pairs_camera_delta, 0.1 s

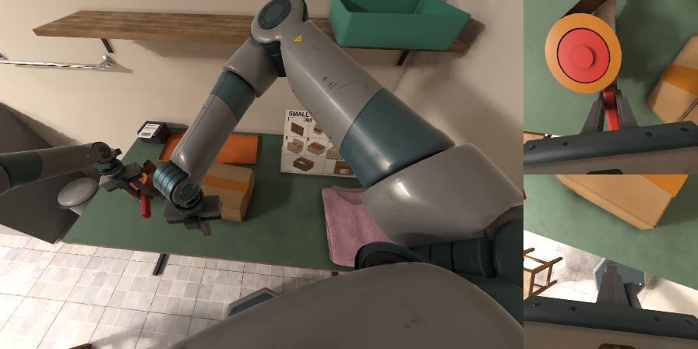R -168 173 584, -1 61 79, 99 -8 7, 0. L -483 97 805, 19 63 75, 89 -44 14, 22. Base. Head -22 52. Camera 1563, 0 -61 -79

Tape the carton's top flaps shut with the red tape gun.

R: position x=+0 y=+0 z=+0 | L: position x=-2 y=+7 z=+7 rotation rx=+1.6 ry=-0.6 rz=+7.4 grip=-22
